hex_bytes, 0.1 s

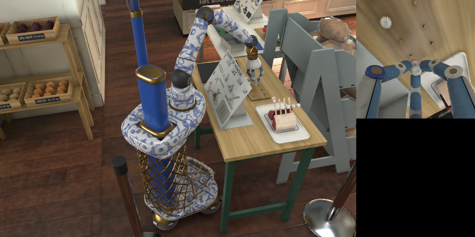R 422 1063 1527, 19 98 -11, 64 -21 -74, 16, tips 0 -16 146, 14 8 146, -13 8 146. Base. Camera 1182, -3 66 75, 100 5 0

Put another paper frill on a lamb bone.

7C58F579678B7CC7ECFD3800800800800800800800800800800800800
